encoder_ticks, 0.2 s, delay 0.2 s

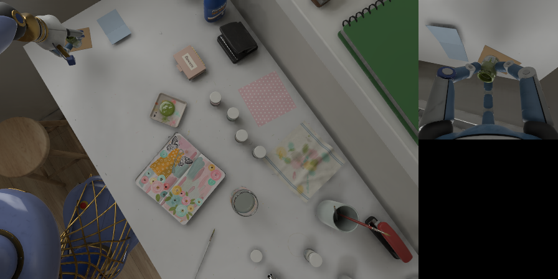R joints 22 56 34 79 -38 32 -86, 715 13 90, 39 11 -91, -31 95 -2, 31, tips 0 -24 145, 21 11 146, -20 11 145. Torso joints 504. Camera 405 -499 759, 12 3 -99, 20 -98 0
2298,2686,2436,2944,1617,2409,1072,31,0,-24,145,21,11,146,-20,11,145,504

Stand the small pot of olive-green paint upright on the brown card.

2221,2724,2435,2873,1555,2447,979,16,0,-18,143,13,7,143,-13,8,142,504
